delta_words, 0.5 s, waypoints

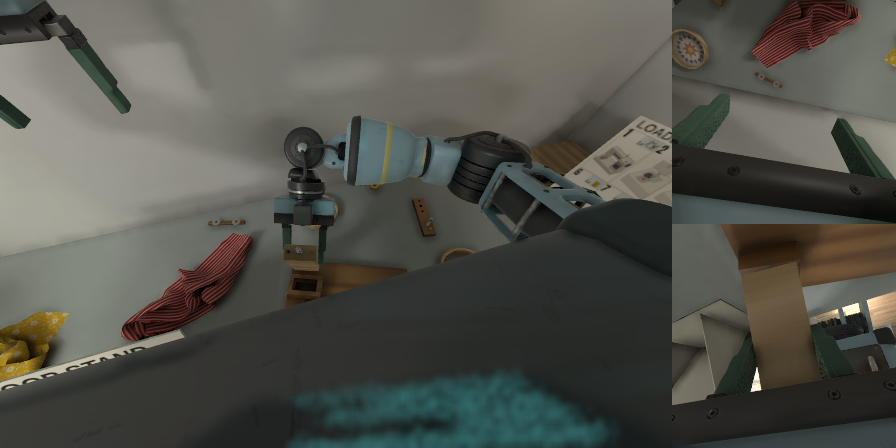R -64 420 192, -5 73 -68, 100 5 -3, 56. L -346 162 282, 0 100 0, -96 0 -28, 110. Base. Head -16 57. Camera 578, 0 84 54, 100 0 0

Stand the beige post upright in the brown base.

R left 11 down 10 near 29 tipnear 8 cw 2 tipleft 1 close 15 L tipaway 0 B500500500 E502497
